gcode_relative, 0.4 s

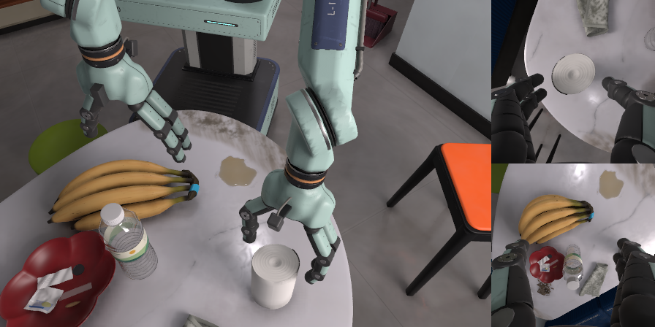R 659 117 729, 0 0 -100, 0 100 0, 152, tips 0 -92 177, 15 90 178, -15 90 178. L 757 417 620, 23 -6 -97, -26 -97 0, 105, tips 0 65 177, 15 -63 178, -15 -63 178. Camera 1045 431 1228, -60 -16 -79, -25 97 -1

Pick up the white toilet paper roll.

T2 G91 G1 X14.6 Y-3.2 Z-56.8 A-0.1 B0.3 C0.0 S94.2
T2 M100 (thumb) 0.0 -5.7 0.0
T2 M100 (index) 0.0 4.8 0.0
T2 M100 (middle) 0.0 4.8 0.0
